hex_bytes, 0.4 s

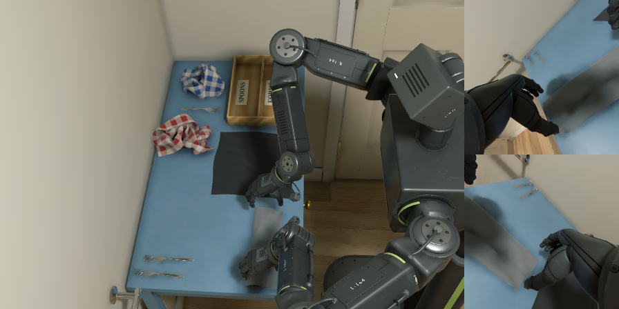R -5 1302 810, 7 100 -1, -99 7 8, 66, tips 12 0 105, 18 78 106, 3 79 105, -11 79 102, -23 78 91. L -23 1302 612, 7 100 -1, 99 -7 -8, 66, tips 12 0 104, 18 -78 106, 4 -79 105, -11 -78 103, -23 -79 90. Base. Camera 2154, -6 79 60, 100 8 0

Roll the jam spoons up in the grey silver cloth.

7F68C792278B8087FF4AB80083A8068017D68008007C48008007C08007FE7B281E89C71C91686E81380033E7FF7EE8008008127FA7FD812800800800800800800800800800800
